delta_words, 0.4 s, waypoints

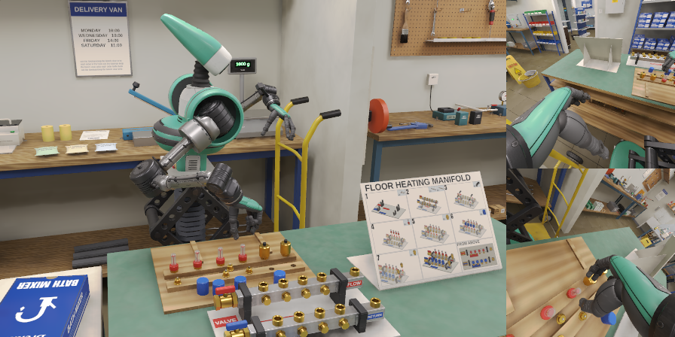R -22 604 1241, 1 100 -1, 69 0 73, 44, tips 15 17 124, 23 76 125, 6 77 125, -10 40 66, -21 39 60. L 97 461 1846, -25 84 -47, -86 3 52, 96, tips 15 12 123, 21 -106 124, 4 -106 125, -13 -107 122, -28 -104 102. Base. Camera 724, 0 31 95, 100 -1 0

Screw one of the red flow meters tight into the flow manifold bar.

R left 1 down 2 away 1 tipaway 0t500500500i500499500m500500500r500500500l500500500 L right 0
